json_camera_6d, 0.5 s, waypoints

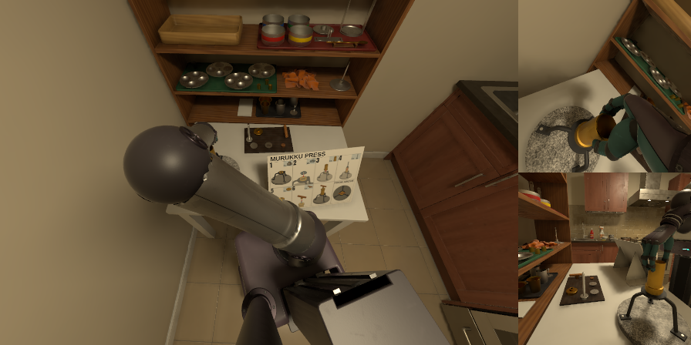R -228 -101 779, -1 53 85, -30 -81 50, 43, tips 16 17 124, 24 75 126, 6 75 125, -10 42 56, -22 41 51. Base. Camera 835, 0 -52 -85
{"arm": {"position": [-0.228, -0.101, 0.779], "rotation": [-0.955, 0.248, -0.165, -0.298, -0.812, 0.502], "gripper": 0.043, "thumb": [0.016, 0.017, 0.124], "index": [0.024, 0.075, 0.126], "middle": [0.006, 0.075, 0.125], "ring": [-0.010, 0.042, 0.056], "little": [-0.022, 0.041, 0.051]}, "base": [0.000, 0.000, 0.000]}

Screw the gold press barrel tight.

{"arm": {"position": [-0.229, -0.101, 0.777], "rotation": [-0.765, -0.549, 0.336, 0.644, -0.651, 0.401], "gripper": 0.028, "thumb": [0.016, 0.040, 0.119], "index": [0.022, 0.063, 0.123], "middle": [0.006, 0.063, 0.122], "ring": [-0.010, 0.043, 0.056], "little": [-0.021, 0.041, 0.052]}, "base": [0.000, 0.000, 0.000]}
